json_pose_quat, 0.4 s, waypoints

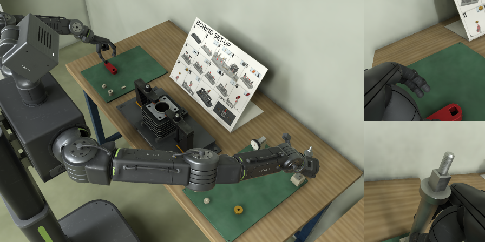R 704 -504 100, 30 29 -91, 70 -71 0, 16, tips 13 23 104, 21 51 106, 5 52 105, -8 34 55, -18 33 50. L 481 445 74, 0 -37 -93, -100 -1 0, 41, tips 13 -12 104, 20 -66 105, 5 -66 105, -8 -34 56, -18 -33 50. Base. Camera -61 -804 1162, 40 51 -76, 79 -61 0
{"right": {"position": [0.704, -0.504, 0.100], "rotation": [0.080, -0.903, -0.372, -0.200], "gripper": 0.016, "thumb": [0.013, 0.023, 0.104], "index": [0.021, 0.051, 0.106], "middle": [0.005, 0.052, 0.105], "ring": [-0.008, 0.034, 0.055], "little": [-0.018, 0.033, 0.050]}, "left": {"position": [0.481, 0.445, 0.074], "rotation": [0.134, 0.699, -0.689, 0.135], "gripper": 0.041, "thumb": [0.013, -0.012, 0.104], "index": [0.020, -0.066, 0.105], "middle": [0.005, -0.066, 0.105], "ring": [-0.008, -0.034, 0.056], "little": [-0.018, -0.033, 0.050]}, "base": [0.000, 0.000, 0.000]}

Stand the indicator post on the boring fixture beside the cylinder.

{"right": {"rotation": [0.083, -0.905, -0.368, -0.199], "gripper": 0.000, "thumb": [0.014, 0.037, 0.100], "index": [0.019, 0.046, 0.103], "middle": [0.004, 0.044, 0.102], "ring": [-0.008, 0.034, 0.052], "little": [-0.017, 0.033, 0.047]}, "left": {"position": [0.480, 0.446, 0.070], "rotation": [0.132, 0.701, -0.688, 0.134], "index": [0.020, -0.067, 0.105], "ring": [-0.008, -0.033, 0.056], "little": [-0.018, -0.033, 0.049]}}
